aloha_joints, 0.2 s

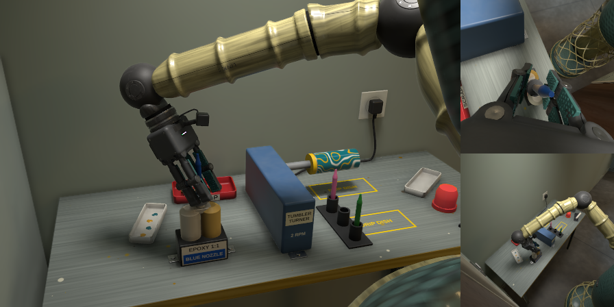R joints 125 12 56 86 135 101 14, 694 -5 160, -38 -35 -86, -68 73 0, 31. Torso joints 491. Camera -46 263 613, 83 -37 -43, -41 -91 -1
[2.174, 0.204, 0.978, 1.498, 2.362, 1.762, 0.238, 0.27, 0.491]

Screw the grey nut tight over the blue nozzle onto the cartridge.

[2.165, 0.249, 0.955, 1.477, 2.528, 1.699, 0.602, 0.00, 0.492]
